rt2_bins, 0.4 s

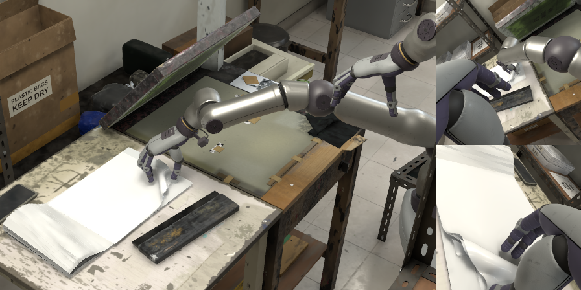R 779 -272 40, 3 3 -100, 100 5 3, 47, tips 16 19 137, 25 83 138, 6 83 138, -15 84 134. L 317 -48 426, 0 0 -100, -86 51 0, 106, tips 17 12 136, 28 -115 137, 5 -116 138, -18 -116 134. Camera 771 1292 1321, -7 -80 -60, -100 6 4

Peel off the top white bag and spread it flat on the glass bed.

0 127 128 128 128 128 128 140 128 128 128 128 128 128 128 128 128 128 128 128 128 128 128 128 128 128 0 128 128 128 128 128 128 128 128 128 128 128 128
